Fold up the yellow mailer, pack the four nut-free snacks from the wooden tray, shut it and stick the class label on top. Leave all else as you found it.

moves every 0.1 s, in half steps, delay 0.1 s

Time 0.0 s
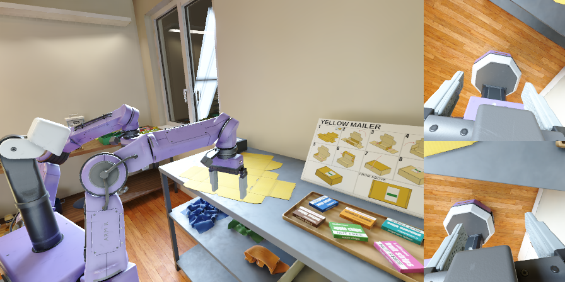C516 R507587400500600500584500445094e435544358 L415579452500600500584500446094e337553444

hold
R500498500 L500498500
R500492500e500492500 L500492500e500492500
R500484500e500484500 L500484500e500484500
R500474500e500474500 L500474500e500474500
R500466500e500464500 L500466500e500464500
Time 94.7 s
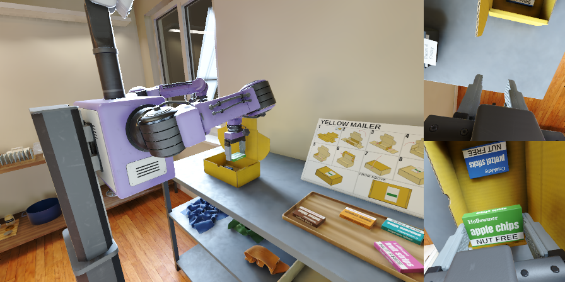C516 R523589484500600500577500563084e533512403 L486557548504600496423500436038e404508528

hold
hold
R500534498
R502572498
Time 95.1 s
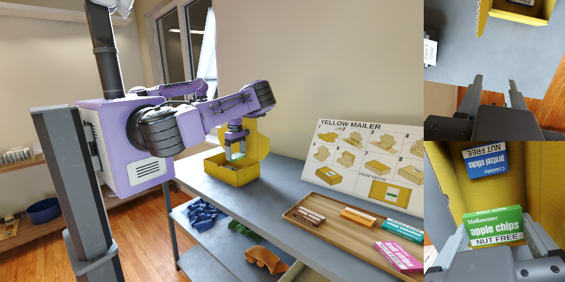C516 R523589485500600501577500563084e533512403 L486557548504600496423500436038e404508528

R500608498e499558514
R500620500e497570516
R500610500
R500590498500500500500
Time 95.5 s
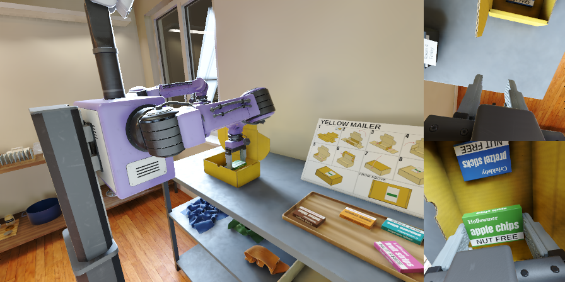C516 R523602484500600500577500563084e532519405 L486557548504600496423500436038e403508528

R498556498
hold
R500510500
hold
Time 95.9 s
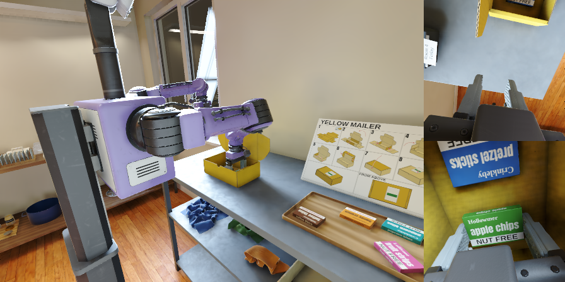C516 R523613484500600500577500563084e531525407 L486557548504600496423500436038e403508528

hold
hold
R500498500500500500510
R500494500
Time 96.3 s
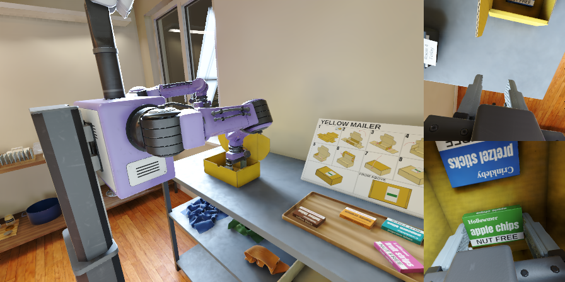C516 R523614484500600500577500563084e531526407 L486557548504600496423500436038e403508528

R500472500
R500442500
R500398498e509444483
R502368494e512434471
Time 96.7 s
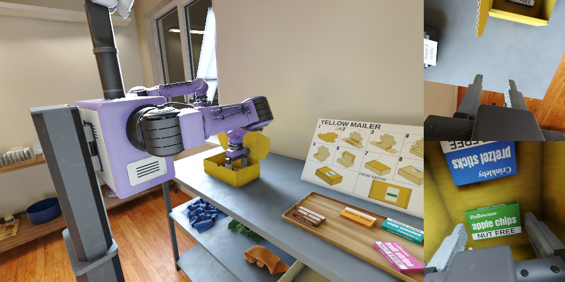C516 R523609484500600500578500563094e532524407 L486557548504600496423500436038e404508528

R516370471500506500500e520430455
R539394442500514500500e530438428
R565434404500524500500e541452398
R585466373498530502500e545472373
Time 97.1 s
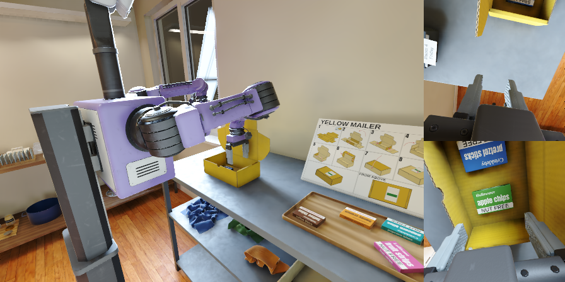C516 R526590480500600501580499560094e534513400 L486557548504600496423500436038e404508528

R598488355498534502500e542486356
R604498346500538502500
R608504348502542500500
R612508352504546500500e510508349
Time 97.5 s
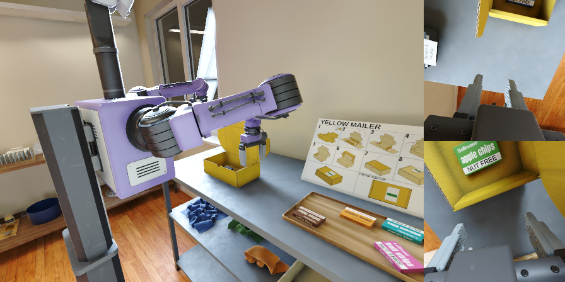C516 R541587458500600501589500545094e541509380 L486557548504600496423500436038e404508528

R619512360506552498500e500520356
R627516365510558497500
R631520369514562497500
R635520371516564495500
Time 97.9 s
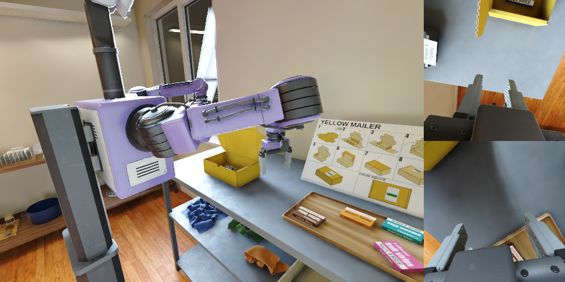C516 R560589437502600506598497518094e542511357 L486557548504600496423500436038e403508528

R635522373516566495500
R635520373516566493500e471536409
R638520375516566495500
R637522373518566495500
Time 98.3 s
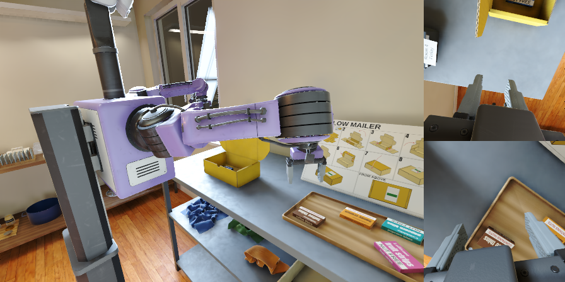C516 R578591419506599512599495487094e538516340 L486557548504600496423500436038e403508528

R639520372518566493500
R637520373518566493500
R637518373516566493500
R637518373516566493500
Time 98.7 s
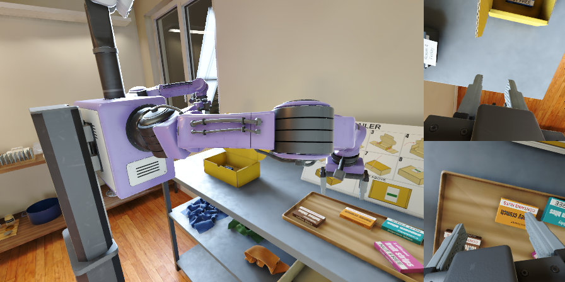C516 R602595397516597519586496449094e534520331 L486557548504600496423500436038e403508528

R637518373518566493500
R632516379516562493500
R597510411512546493500
R557504449
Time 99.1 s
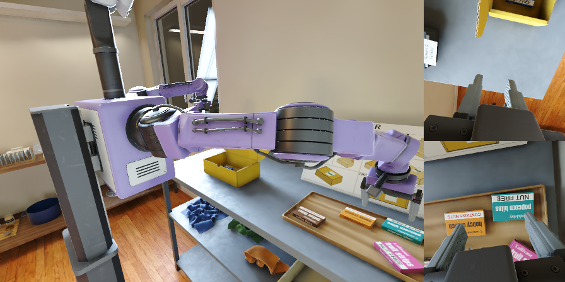C516 R623598377525595520563500422094e535521333 L486557548504600496423500436038e403508528

hold
hold
hold
R500500500500500500500
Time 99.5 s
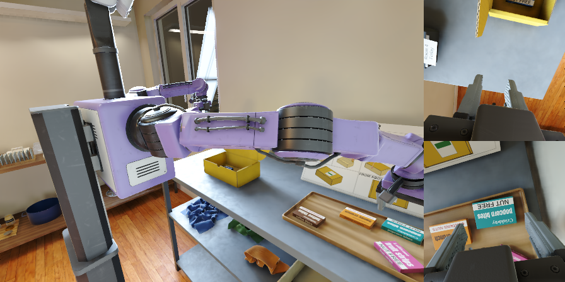C516 R628598373528594520557500418094e536522335 L486557548504600496423500436038e403508528

hold
hold
R509522510e509512518
R517542515e516520541
R521558517e519528551
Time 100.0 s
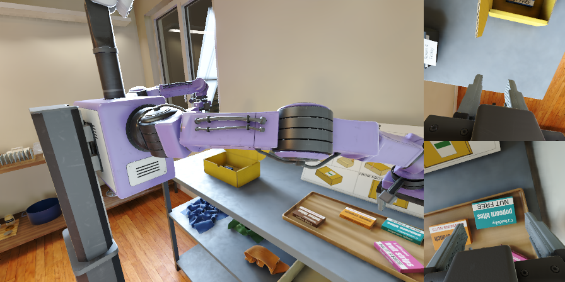C516 R628599373528594520557500418094e537522336 L486557548504600496423500436038e404508528

R521560515e519530551
R513556509e514530539
R506550506500500500497e508526532
R502536502e503520518
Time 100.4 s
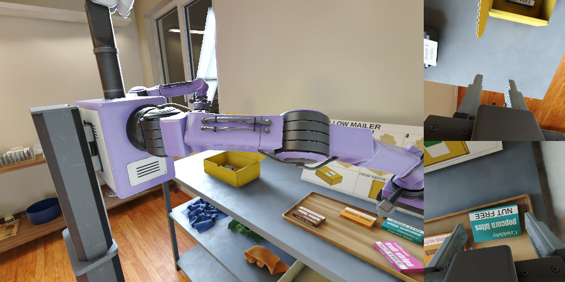C516 R631608375528594520557501418094e540527343 L486557548504600496423500436038e404508528

hold
R500508498500500500497
R500500500
R498500498500500500497
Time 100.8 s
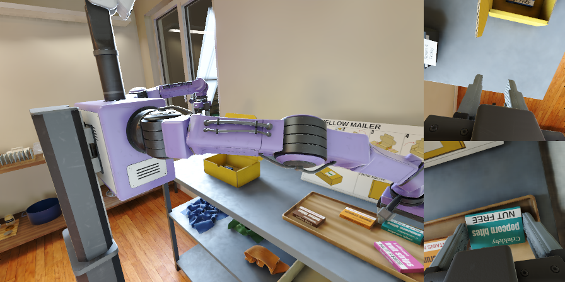C516 R631612376528594520557501418088e540529346 L486557548504600496423500436038e404509528

hold
R500500500500500500497
hold
hold
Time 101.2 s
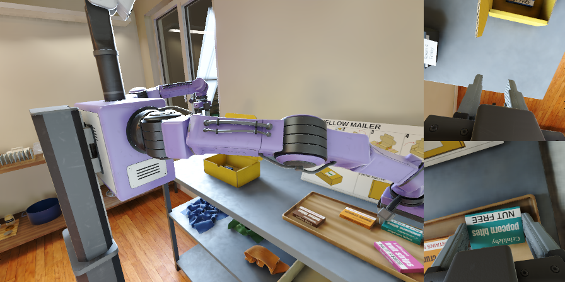C516 R631612375527594520557501418084e540529346 L486557548504600496423500436038e404509528

hold
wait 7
R496466496
R488434497
R470410506498492500500
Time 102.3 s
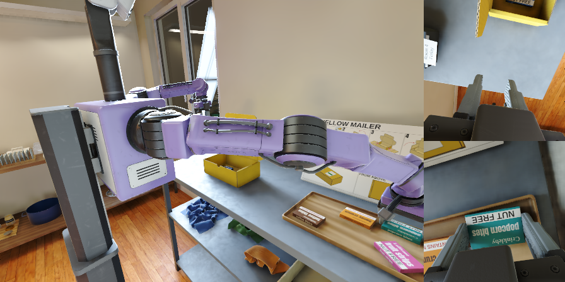C516 R631612375527594520557501418084e540529345 L486557548504600496423500436038e404509528

R445410523496482500500
R411428559492464500500
R385450590490448503500
R368468615488436503500
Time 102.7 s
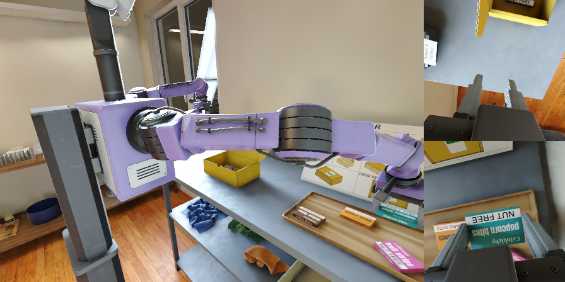C516 R624599378526594520563499422084e536522335 L486557548504600496423500436038e404509528

R360478624486430505500e489498479
R358482626486428505500e500496500
R358482626486428505500
R358482626486430505500
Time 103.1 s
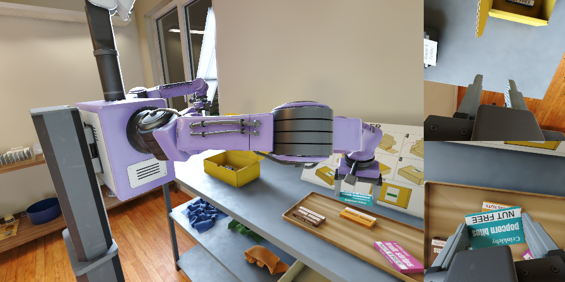C516 R604594396517596521586496449084e534520330 L486557548504600496423500436038e404509528

R358484626486430505500
R358484626486430505500
R358484624486428505500e526472569
R358482622486428505500
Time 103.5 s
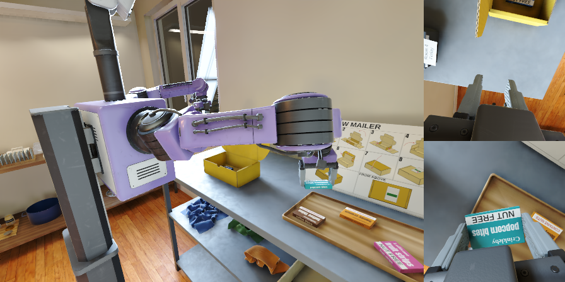C516 R583591416508598519599495484084e536517336 L486557548504600496423500436038e404509528

R360482622488430505500
R362484623490434505500
R366486625492440506500e516472615
R371490631498450506500e510480620
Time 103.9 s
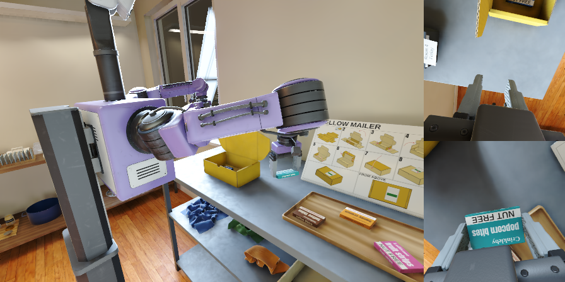C516 R564589433501599514598497517084e540512350 L486557548504600496423500436038e404509528

R377492637504458508500e504490622
R383496640511468509500e498498622
R387496644515476509500e492506623
R390498646517480511500e486514619
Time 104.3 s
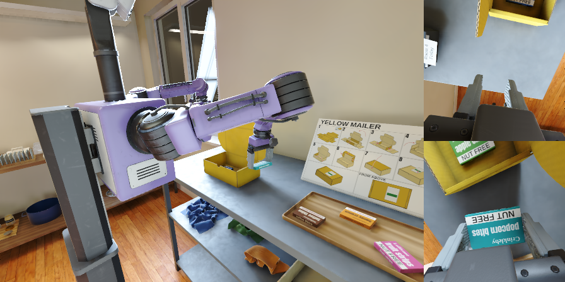C516 R545587453495599511590500544084e542509369 L486557548504600496423500436038e404509528

R390498648517482511500e478520621
R390500650519482511500e470526622
R390498650519482511500e462530620
R392498650519482511500e454534615
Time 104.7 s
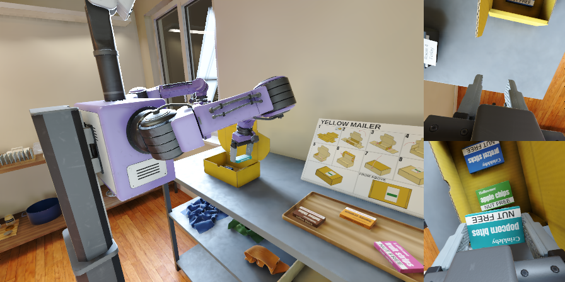C516 R525587479486597518583501555084e539511388 L486557548504600496423500436038e404509528

R397498642519484511500e448536611
R423498604e458532580
Re474518545
hold
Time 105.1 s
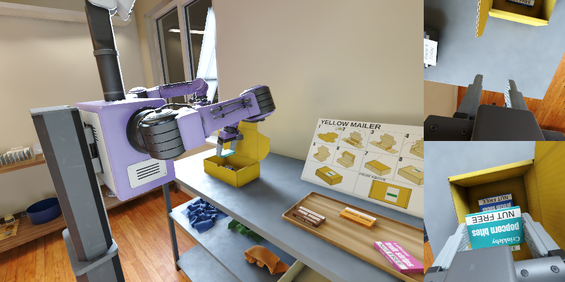C516 R511587499480595524578501562084e532516406 L486557548504600496423500436038e404509528

R500498506504500502500
hold
hold
hold
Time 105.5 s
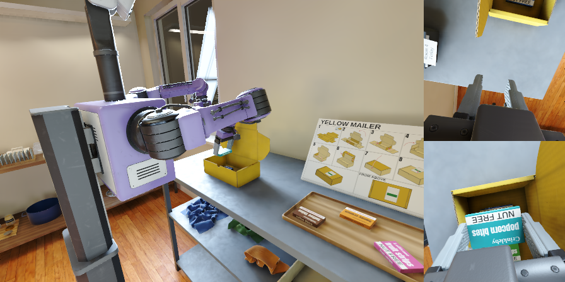C516 R507587504478594527577500563084e530517408 L486557548504600496423500436038e404509528

R500532500
R500564500
R502596498
R502606500
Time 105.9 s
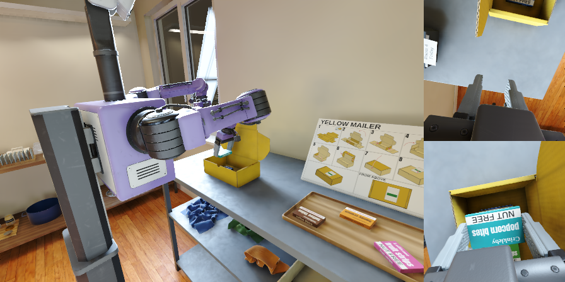C516 R507590504478594527577500563084e530519408 L486557548504600496423500436038e404509528

R500596500e493552512 Le500500500
R500578500e493546510
R498548498
hold
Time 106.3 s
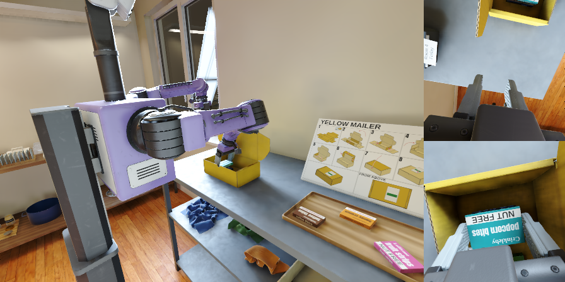C516 R507606504478594527577500563084e529527410 L486557548504600496423500436038e404509528

R500508498
hold
hold
hold
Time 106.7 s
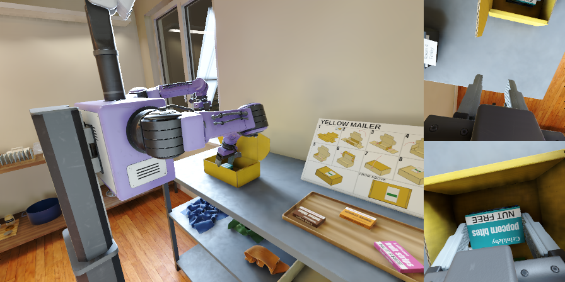C516 R507609504478594527577500563084e529529410 L486557548504600496423500436038e404509528

R500498500500502500510
hold
hold
R500498500
R500484500
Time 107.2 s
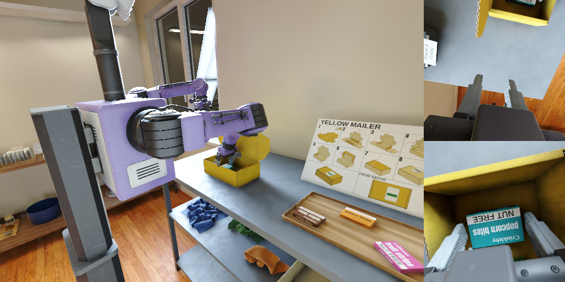C516 R507609504478594527578500563094e529528410 L486557548504600496423500436038e404509528

R500458500
R500418500
R502378496e511436483
R519372475496500496497e518432467
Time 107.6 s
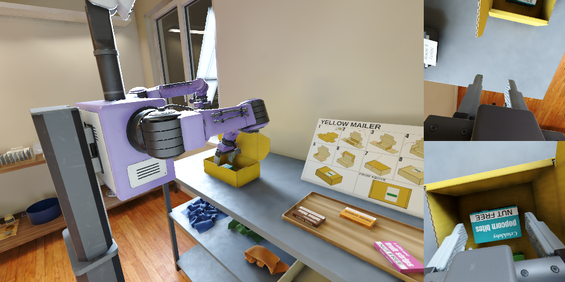C516 R508601504478594527578500563094e530525410 L486557548504600496423500436038e404509528

R547402433490504493500
R576446394483506489497
R601478362479510487500e545454397
R612496346477510485497e544466386
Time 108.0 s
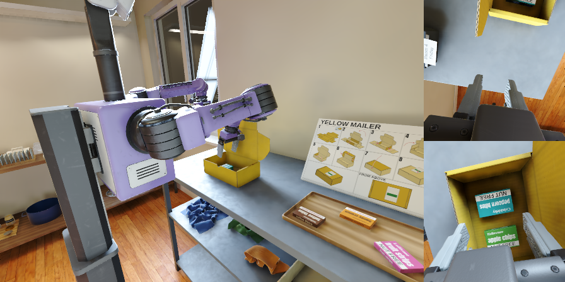C516 R514587494482596523579500561088e534515402 L486557548504600496423500436038e404509528

R616502338477512485500e538472382
R615506336475512485497e530478380
R615506336475512485500e522482383
R615508336475512485497e514486385
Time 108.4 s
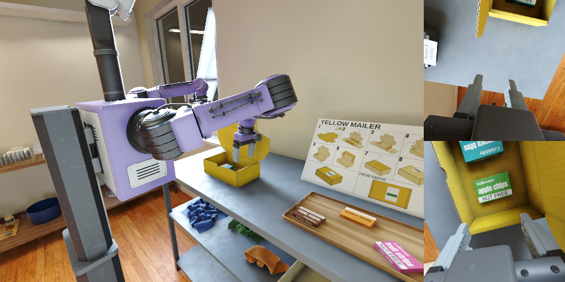C516 R530586473490598514582500557082e540510384 L486557548504600496423500436038e404509528

R615508336477514487500e508492383
R615512336479516489497e504506382
R613514336484520493500
R609518334486524495497
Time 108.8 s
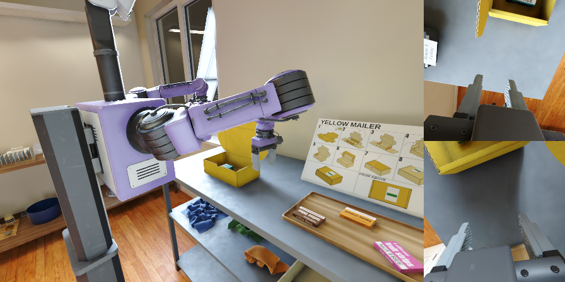C516 R548587448498600503586500551076e542508365 L486557548504600496423500436038e404509528

R609522334488526497500
R607524334488528497497e480532395
R607524336488528497500e477536403
R607524336488530497500e475536415
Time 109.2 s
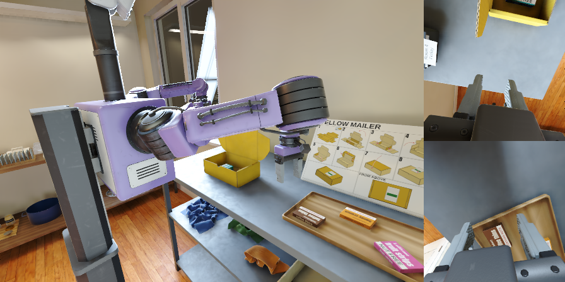C516 R566590419500600497593501537070e540511347 L486557548504600496423500436038e404509528

R607524336488530497500e474534425
R607524334488530499500
R607524334490530497500
R607524334490530497497
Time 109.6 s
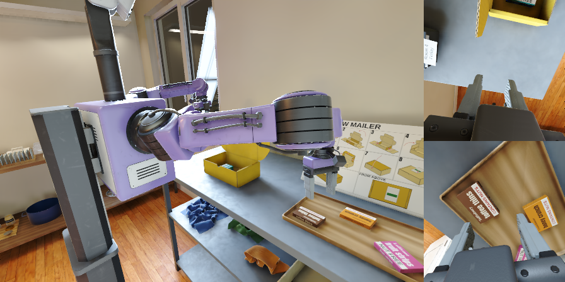C516 R583594394500600491598502522070e535517335 L486557548504600496423500436038e404509528

R607524334490530497500
R607522334490528497500
R607522334490528499500
R591518361490524497500
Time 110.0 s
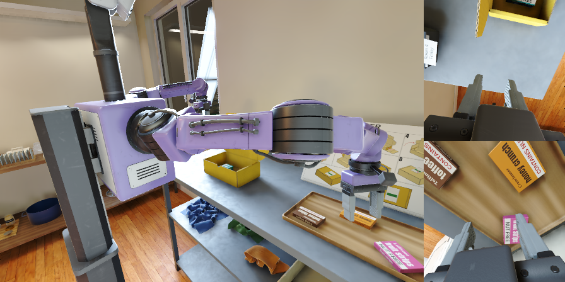C516 R599597369500599487600501506067e533520330 L486557548504600496423500436038e404509528

R559512407
hold
hold
hold
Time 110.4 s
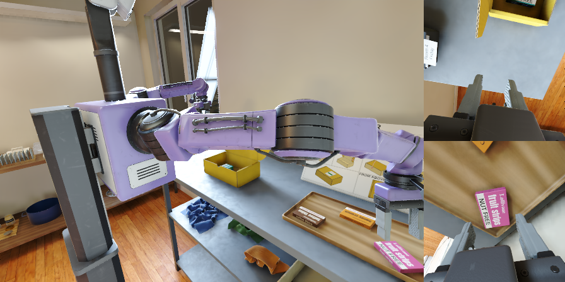C516 R609599355499599483600501498067e535520333 L486557548504600496423500436038e404509528

hold
hold
hold
R500522496
R500542494e504516506
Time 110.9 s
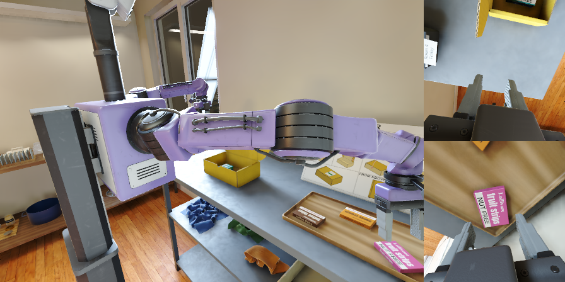C516 R609599354500599483600500498067e535520333 L486557548504600496423500436038e404509528

R498558492
R500560494500502500500
R500556496
R500550500502500500497
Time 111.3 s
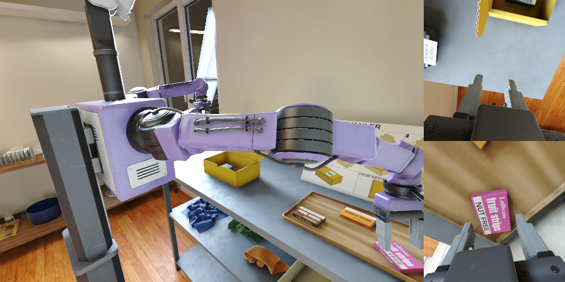C516 R609606353499598483600500498067e536523334 L486557548504600496423500436038e404509528

R500534500
R500518500500500500497
hold
R500502500500500500497
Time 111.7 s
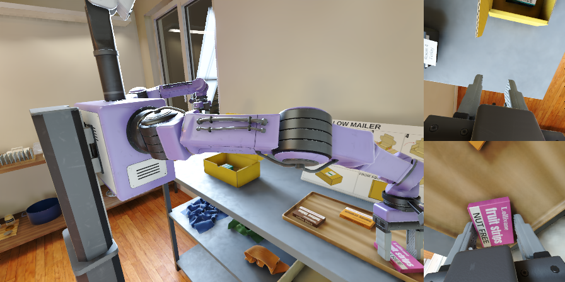C516 R609613353499599483600500497061e537524337 L486557548504600496423500436038e404509528

hold
R500500500500500500497
hold
R500498500500500500497
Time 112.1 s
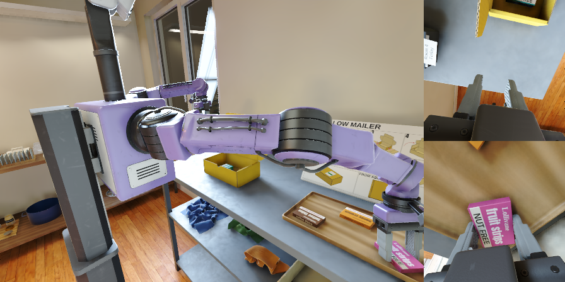C516 R609613353499599483600501497056e537524337 L486557548504600496423500436038e404509528

hold
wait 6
R498466502
R497432510
R484408531502496500500
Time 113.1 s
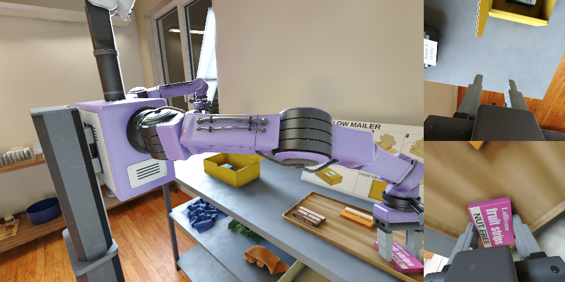C516 R609613353499599483600501497055e537524336 L486557548504600496423500436038e404509528

R465408560502490500500
R437430597504482502500
R417452631504476502500
R400470652504472502500e498494496
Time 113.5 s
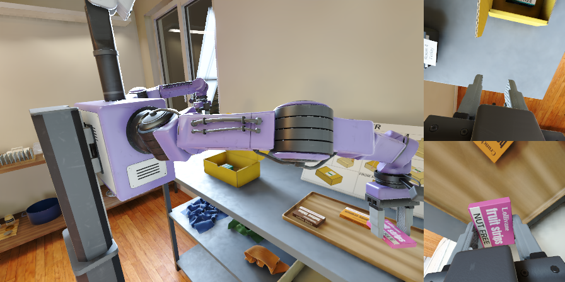C516 R605599361500599484600500501055e534520331 L486557548504600496423500436038e404509528

R394476660506470502500e505492510
R390480660506468504500e511482525
R390480660508468504500e518474541
R388482660508468504500e523470555
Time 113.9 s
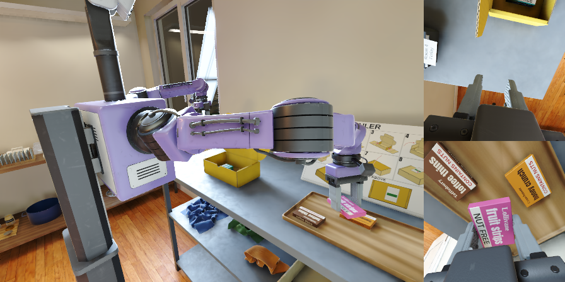C516 R590594384502599487599500517055e534519331 L486557548504600496423500436038e404509528

R388482662508470504500e526466571
R388482662506470504500e526466583
R388482662506468504500e525464595
R388482660506468504500e522466605
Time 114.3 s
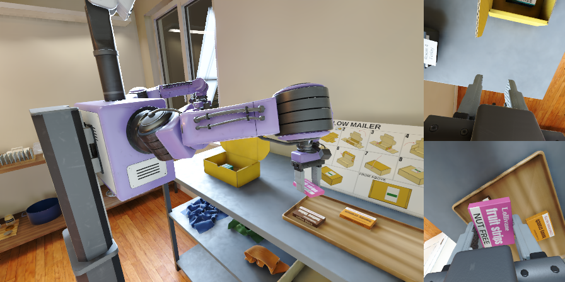C516 R575592406503600490595500531055e538514341 L486557548504600496423500436038e404509528

R388484660506468504500e518472617
R388486660506472502500
R390490658504474500500
R390494658500478498500e490478653
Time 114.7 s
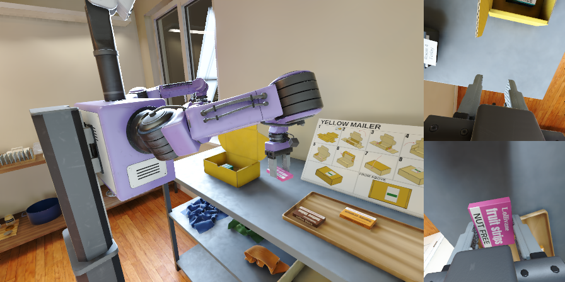C516 R559589431503600494589500546055e541508358 L486557548504600496423500436038e404509528

R392496656496482496500e477484663
R392500656492484496500e461492672
R392502654490486495500e445502675
R392504654490488493500e429512674
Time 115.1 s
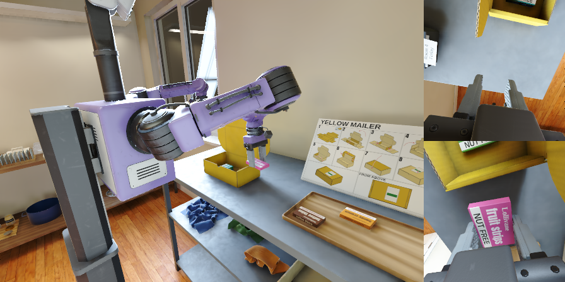C516 R541587458506600492582500557055e539505383 L486557548504600496423500436038e404509528

R396504646492488492500e418522661
R422504608494492494500
R451504565
R479502525
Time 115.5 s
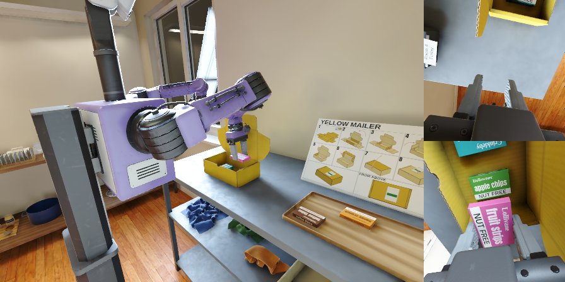C516 R526587481510599487578500562055e528507408 L486557548504600496423500436038e404509528

hold
hold
hold
R500532502
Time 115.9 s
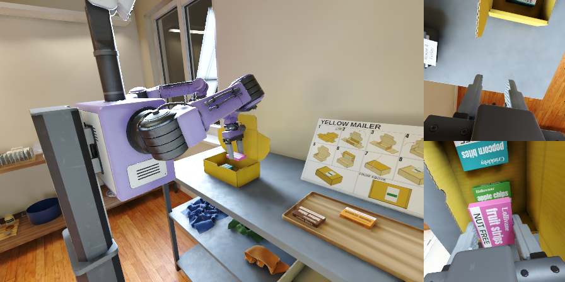C516 R524588484511599487578500563055e526508411 L486557548504600496423500436038e404509528

R500566502
R500596500
R500606498e499560518
R500596500e499558514
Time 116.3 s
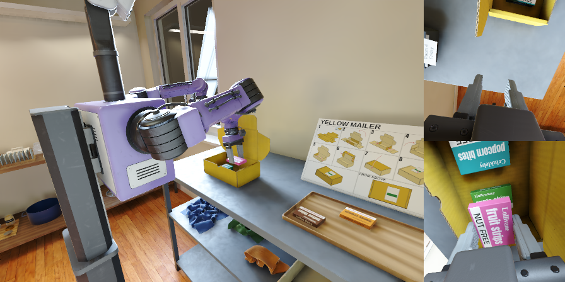C516 R524593484511599486578500563055e525512413 L486557548504600496423500436038e404509528

R500576500
R498548500
hold
hold
